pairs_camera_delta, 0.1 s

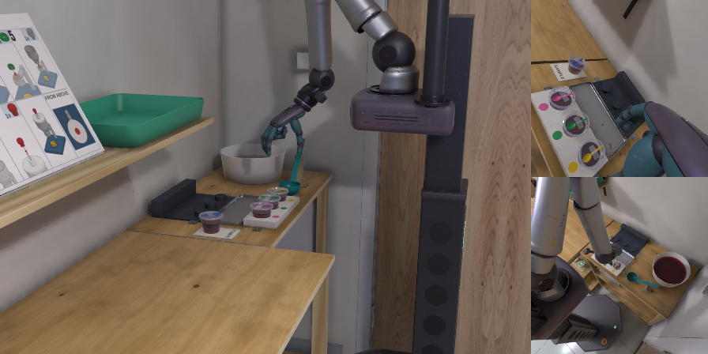R 55 -79 2071, 0 96 27, -98 5 -17, 78, tips 15 0 124, 24 94 126, 6 94 126, -10 40 66, -21 39 60. Base. Camera 644, 0 -96 -26

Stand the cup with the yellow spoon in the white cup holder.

done
